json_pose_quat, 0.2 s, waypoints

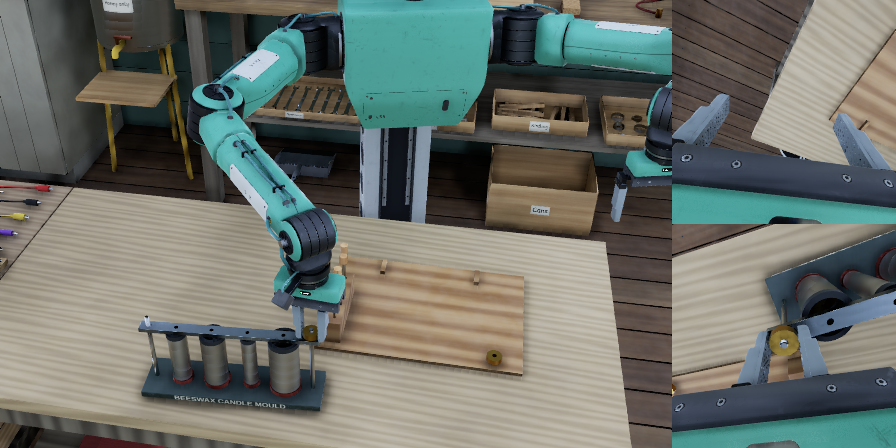R 767 -274 936, 1 0 -100, -34 -94 0, 28. L 623 356 1047, 0 0 -100, 0 -100 0, 110. Camera 1808 -307 1923, -81 6 -59, 8 100 -1
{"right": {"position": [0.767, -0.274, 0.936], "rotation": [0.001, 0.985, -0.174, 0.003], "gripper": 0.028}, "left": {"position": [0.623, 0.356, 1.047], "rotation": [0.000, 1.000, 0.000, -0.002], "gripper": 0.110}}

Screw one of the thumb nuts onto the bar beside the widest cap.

{"right": {"position": [0.766, -0.274, 0.937], "rotation": [-0.002, 0.917, -0.400, 0.002], "gripper": 0.001}, "left": {"position": [0.623, 0.356, 1.048], "rotation": [0.000, 1.000, -0.001, -0.001]}}
